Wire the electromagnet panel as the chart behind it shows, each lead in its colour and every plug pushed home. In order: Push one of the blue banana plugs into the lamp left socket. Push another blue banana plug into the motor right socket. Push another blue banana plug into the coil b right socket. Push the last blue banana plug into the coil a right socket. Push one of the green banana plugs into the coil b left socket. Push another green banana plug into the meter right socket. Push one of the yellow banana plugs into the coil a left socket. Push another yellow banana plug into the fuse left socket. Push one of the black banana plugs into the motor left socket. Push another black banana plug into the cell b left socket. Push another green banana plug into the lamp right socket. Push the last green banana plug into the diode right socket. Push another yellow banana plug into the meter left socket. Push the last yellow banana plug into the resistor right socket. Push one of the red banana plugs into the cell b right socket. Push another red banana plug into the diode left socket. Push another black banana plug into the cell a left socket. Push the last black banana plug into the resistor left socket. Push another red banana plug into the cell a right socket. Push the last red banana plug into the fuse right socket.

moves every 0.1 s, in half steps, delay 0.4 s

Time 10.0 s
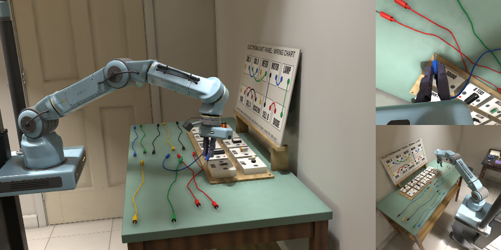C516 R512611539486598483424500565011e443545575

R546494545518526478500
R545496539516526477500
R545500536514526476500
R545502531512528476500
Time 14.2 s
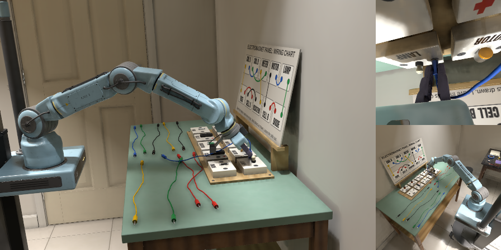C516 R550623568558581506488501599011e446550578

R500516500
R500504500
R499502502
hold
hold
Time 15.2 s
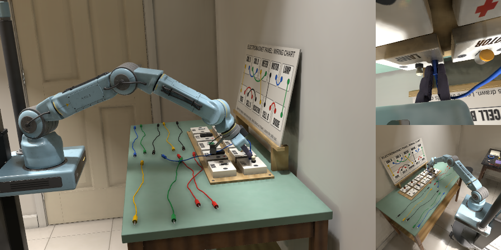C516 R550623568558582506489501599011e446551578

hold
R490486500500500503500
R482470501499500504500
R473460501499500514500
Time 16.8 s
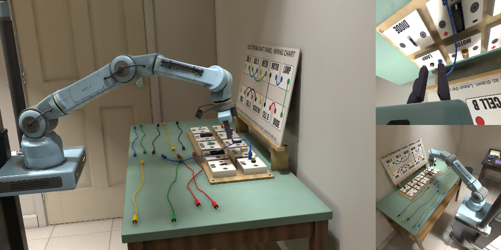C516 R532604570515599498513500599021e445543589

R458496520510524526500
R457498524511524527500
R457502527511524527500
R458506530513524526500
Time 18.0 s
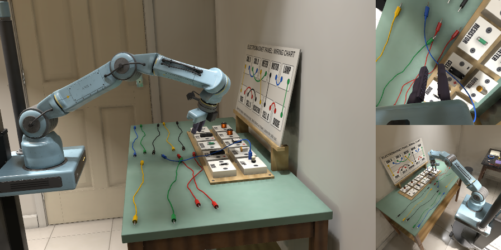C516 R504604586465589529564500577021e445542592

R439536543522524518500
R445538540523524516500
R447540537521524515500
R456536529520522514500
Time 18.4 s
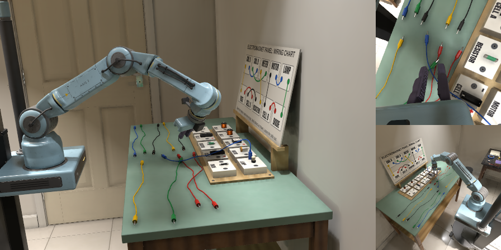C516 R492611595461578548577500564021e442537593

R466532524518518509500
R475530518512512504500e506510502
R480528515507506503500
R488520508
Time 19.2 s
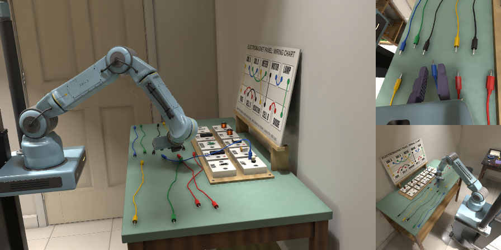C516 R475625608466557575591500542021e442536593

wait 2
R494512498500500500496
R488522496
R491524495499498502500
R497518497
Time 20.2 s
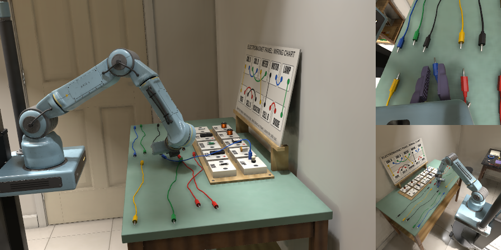C516 R473630607465557574591500542017e443539593

R500506500
hold
R500504500500500500483
hold
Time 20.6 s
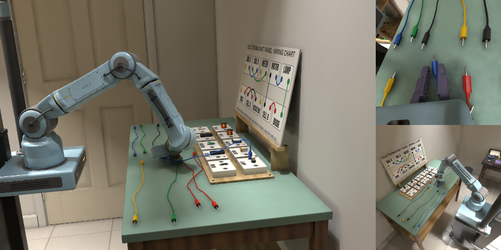C516 R473633607465557574590501543017e445541592

hold
hold
hold
hold
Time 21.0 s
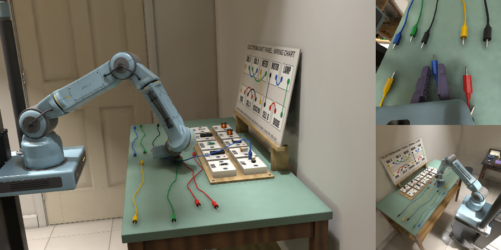C516 R473633607465557574590500543013e445542592

hold
hold
R506492499494500498500
R514480496489496494500
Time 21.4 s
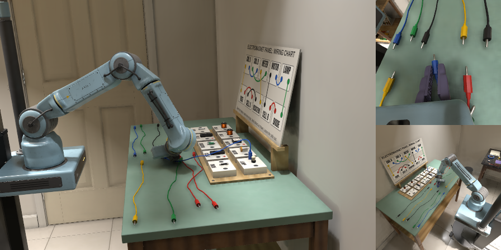C516 R473633607465557574590500543011e445542592

R523472493483492492500
R532472490478490490500
R544470487473490486500
R556466481471488485500
R566466479471486482500
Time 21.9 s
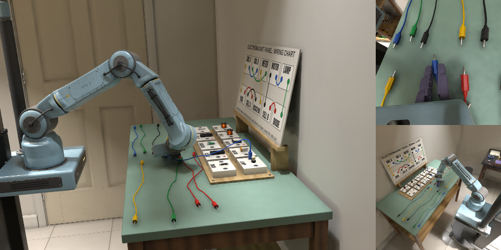C516 R474631606465560572590500544011e444540594

R573468477469486480500
R576468476471486479500
R578470473472488480500
R581470473472488480500
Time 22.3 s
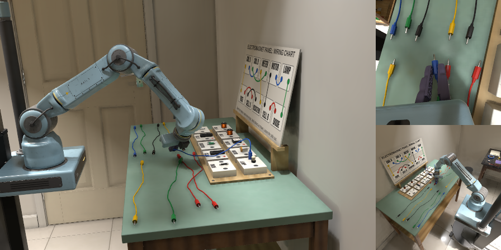C516 R484624603466576556586501551011e442536600

R580474474474488479500
R578476473473486476500
R577480472473486476500
R575482473473488476500
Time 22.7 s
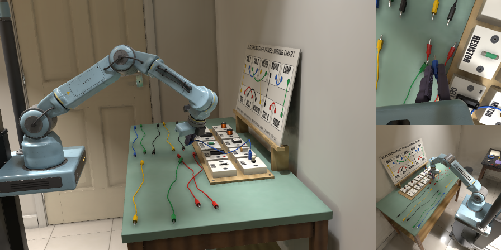C516 R500617598474590535580500560011e443537604

R571488475476488476500
R566490476475486474500
R560494477476486473500
R553498482477488474500
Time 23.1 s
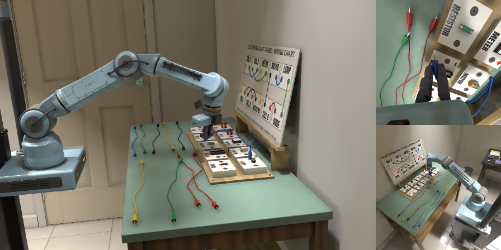C516 R517611593487598514574500568011e446544605

R551502482477488474500
R544506484477486471500
R537508486478486470500
R531512487480486471500
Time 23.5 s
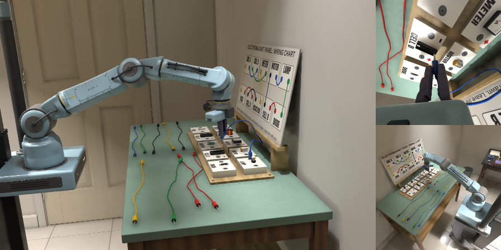C516 R531609588505600495567500575011e449550606

R527516489481488472500
R519516492483490473500e491486534
R512516494485492477500
R511524493490496484500
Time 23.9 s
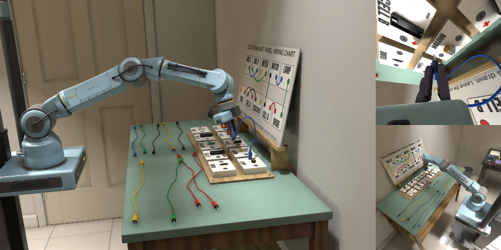C516 R540609585524596482560500580011e448549610

R509528492
R508522493497500497500
R505514497498500499500
hold
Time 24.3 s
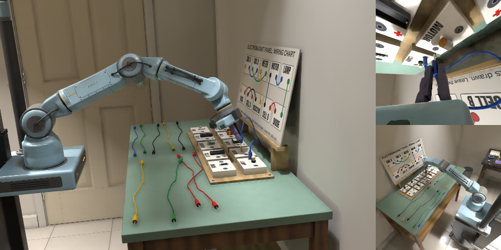C516 R546612583546585472552500586011e447546616

hold
hold
hold
hold
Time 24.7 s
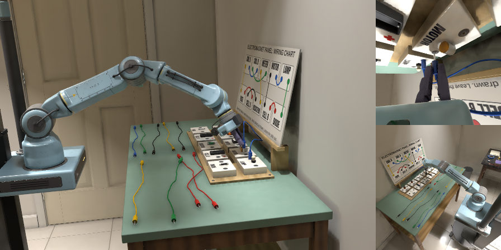C516 R548616582549582470551501586011e448549617

R504502498
R509502495
R509504495
R508502496
R504504498
R503506497
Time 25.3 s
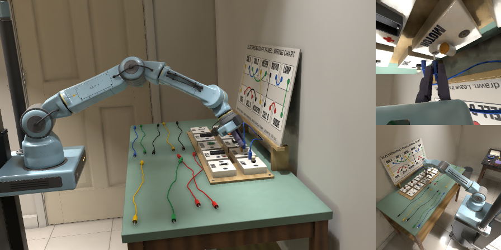C516 R548617582549582470551500586011e448550617

R500508500
R500510500
R500510500
R500510500
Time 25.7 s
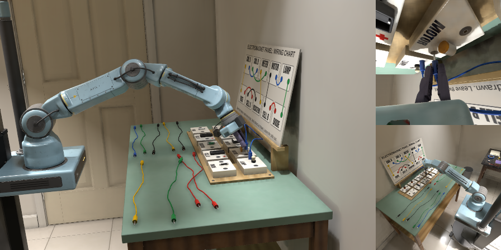C516 R550618581549582470551500586011e449552615

R500508500
hold
hold
R498516499
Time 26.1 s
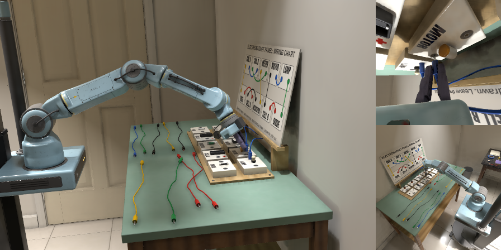C516 R550619581549582471551500586011e449553615

R498526499
R498532499
R498534499
R500534500
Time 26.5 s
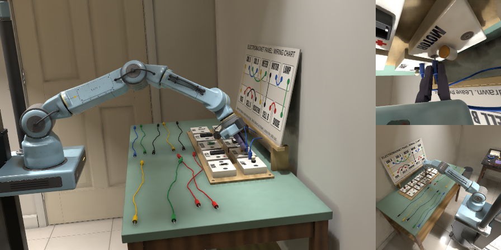C516 R550620581549582470551500586011e450553615

R498528499
hold
R498526499
R498516499
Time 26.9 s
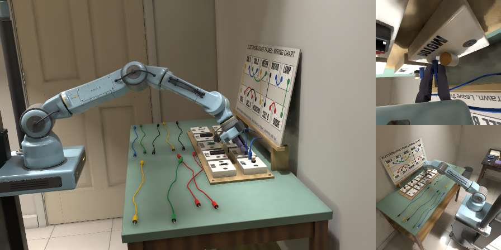C516 R550622581550581470551500586011e450554616

R498506499
R498504499
R498502499
hold
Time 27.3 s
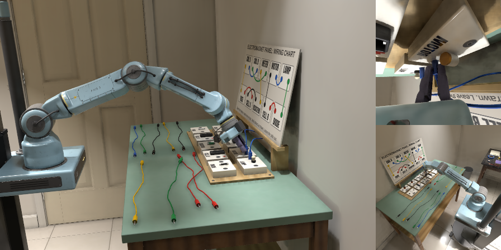C516 R550622581550581470551500586011e450554616

hold
R498502499502500501510
R498502499502500501505
R498502499
hold
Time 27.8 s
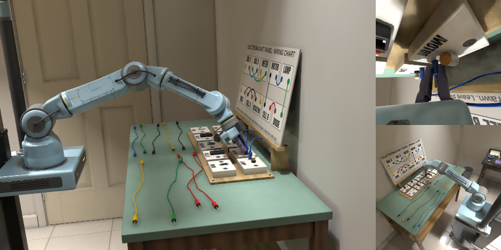C516 R550622581549582470551500586011e450554616

hold
hold
hold
hold
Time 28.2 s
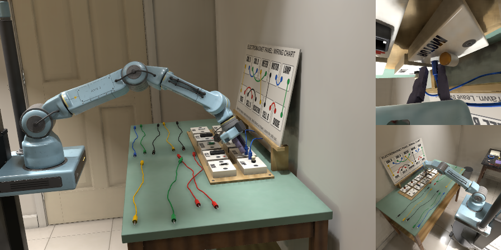C516 R550622581549582471551500586021e450554615

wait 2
R491486505
R482470513
R473448524
R466438532500504503500
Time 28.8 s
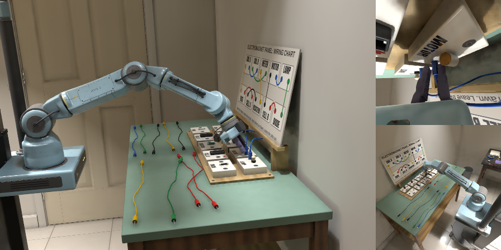C516 R550622581549582471551500586016e450554615

R463440537504514508500
R461450538509522515505
R464464538514522521500
R466470539518520525500
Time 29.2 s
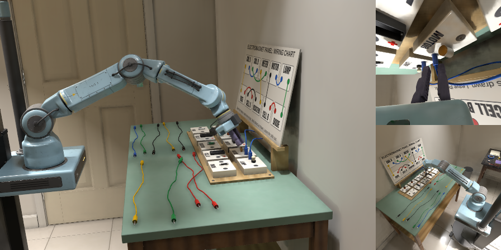C516 R545615584549582471552500586016e447547618

R465476541521520525500
R461480548524520524500
R453484558524518524500
R447486565524518524500
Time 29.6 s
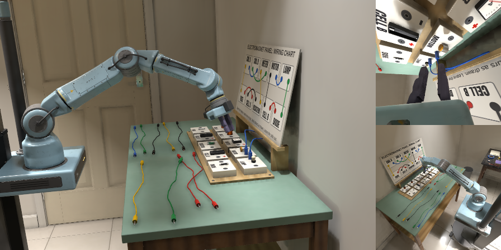C516 R538605592537588471562500578021e442540624

R441490573525518523500
R436494582526518521500
R431500588525518520500
R430504593525516517500
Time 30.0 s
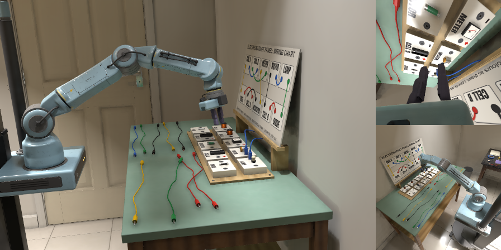C516 R527601604515598484574500567021e441539624

R430506593523514516500
R429506591521514515500
R430510590520514514500e462472534
R433512590521512512500e465476534
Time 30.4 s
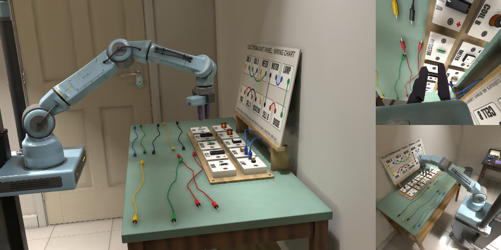C516 R513600621499600501582500557021e436532628

R431514591520512511500
R432514587518512509500
R433514590518510509500
R435516587518510509500
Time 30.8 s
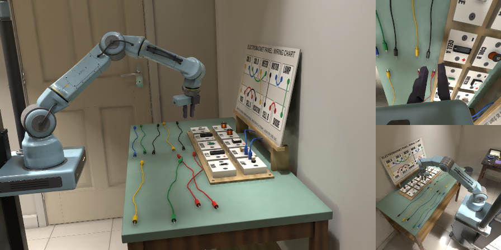C516 R500601638491598515587500549021e428525635

R434518585517510508500
R432518587518510507500
R432518587518510507500
R435520584518510507500
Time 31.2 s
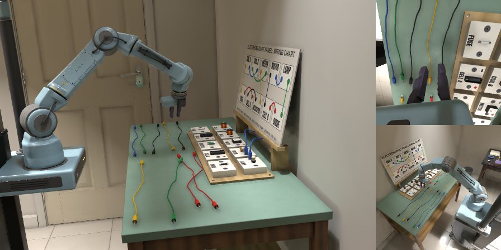C516 R484605659486594532592500540021e420520641

R435522584518510507500
R435522584516510505500e472500529
R437522585517510504500e473502530
R437524585519512505500e477504528
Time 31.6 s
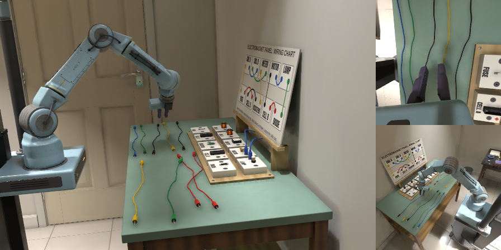C516 R469609678484588545594500533021e412517646

R435524584519512505500e482506529
R436526582519512505500
R436528582522512505500
R439530579523512503500
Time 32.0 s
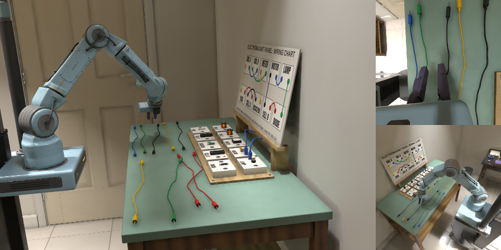C516 R455614697485580558597500525021e407517652

R445530571523510503500
R455526559522508502500
R468522543517506501500
R476520530513502500500
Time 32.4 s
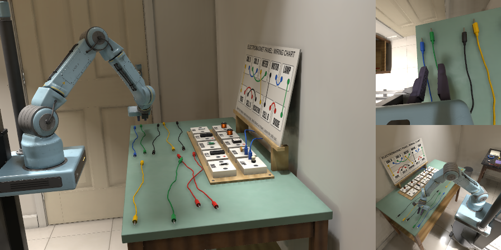C516 R441620715488570570599501516021e403519658

R487514516507500501500
R495510506
R497506503
hold
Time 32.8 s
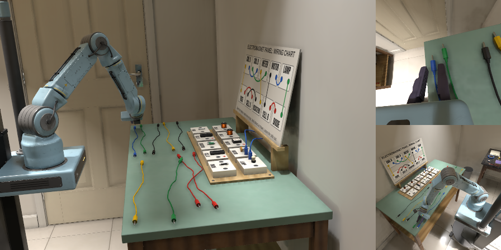C516 R432626726491559580599500511021e402524664

hold
hold
hold
R499506502502498501496
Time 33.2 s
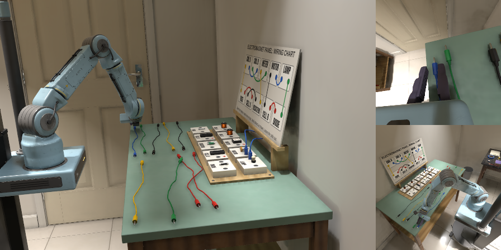C516 R431628728491558581599500511021e403526667

R497512503
R499516504
R499516502
R497516500
R497514500
R497512500
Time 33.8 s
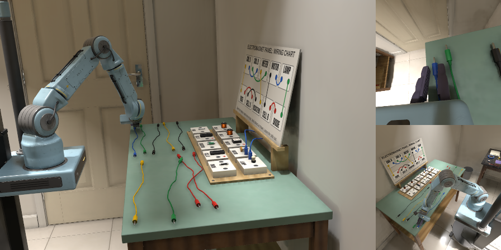C516 R430629728490557581599501512017e404528667

R498510499
hold
hold
hold
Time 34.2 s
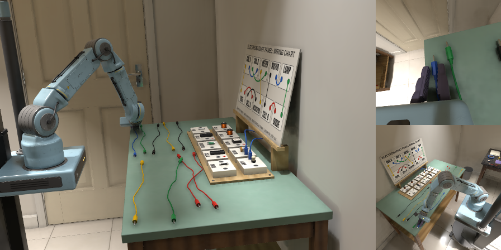C516 R430633729490557581599501512017e405530669

R501506498498500499483
hold
hold
hold
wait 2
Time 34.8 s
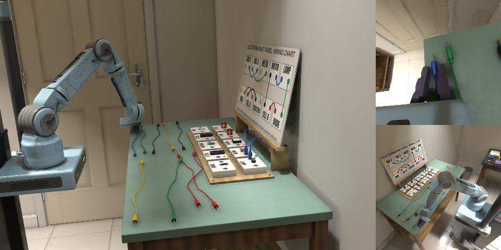C516 R430633729490557582599500512017e405531669

hold
hold
R509496492496496499500
R518486484491492498500
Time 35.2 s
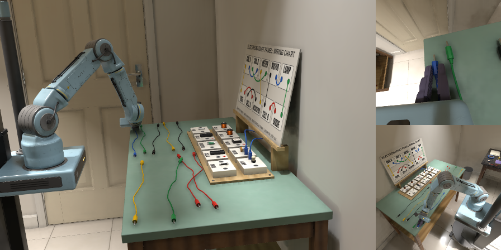C516 R430633729490557582599500512011e405531669

R528478479486486499500e501482483
R534478474481480498500
R546480462478476495500
R559480450477474494500
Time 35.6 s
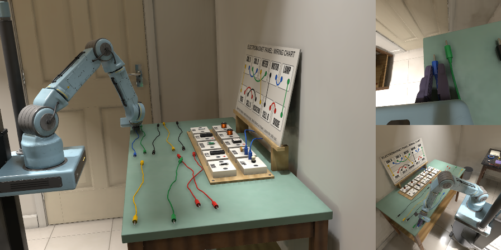C516 R431633728489558580599500514011e405530669

R569480443476474491500
R573478438475474490500
R578480435476474488500
R581480432478474490500
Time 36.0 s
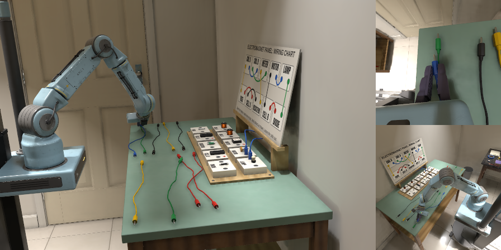C516 R439628721479570569596500529011e407527664

R582482430479474488500
R583482429479474488500
R585484430480476486500
R585486430481476485500e533526488
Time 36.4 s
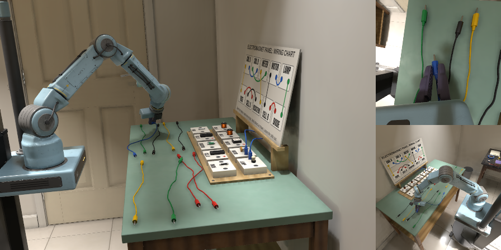C516 R456623707474582550588499547011e411527660

R585486430483476483500
R585486430483476483500
R586486428482474481500
R585488430482474481500
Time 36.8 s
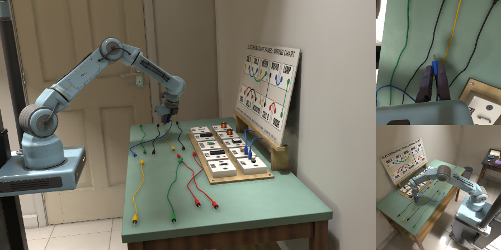C516 R474619692474591532578500562011e419531656

R584488431485474480500
R581490432486474479500
R577490436486474476500
R573492441486474476500
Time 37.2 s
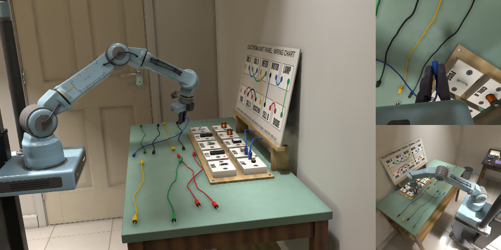C516 R493616676482597515565500576011e427537652

R568492444489474476500
R564494446489474476500
R559496452490474474500
R554498459493472474500
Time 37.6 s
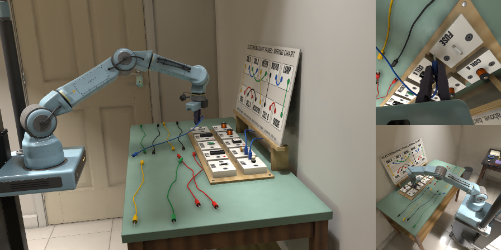C516 R508614664494600504551500586011e434542647

R547498464494474475500
R542500467496474473500
R536502475497474472500
R530502475497474472500
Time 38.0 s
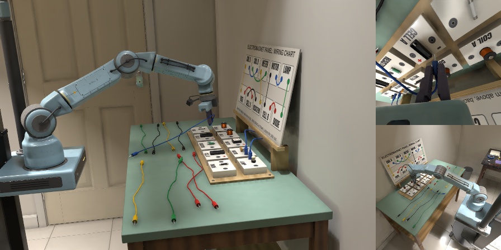C516 R524612651514599495530500595011e437544642

R525504482499474473500
R521506486500474474500
R516504490500478474500
R513504493502484478500
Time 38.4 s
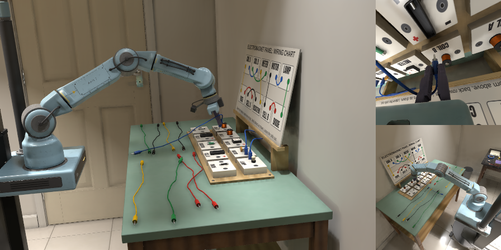C516 R533612644534594497510500599011e438542638

R511510496503490484500
R512514494502494488500
R508514496
R504512498
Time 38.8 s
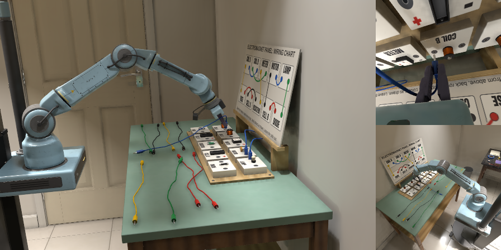C516 R537613641551586504492500600011e437537633

hold
hold
hold
hold
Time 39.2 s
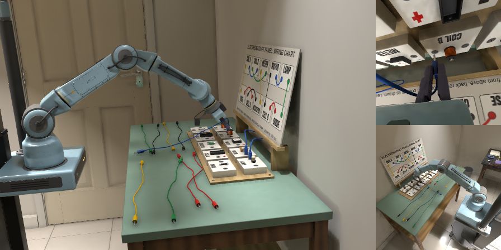C516 R539616640556582507488500599011e438537629

hold
R507500501
R514502501
R514506501
R510508500
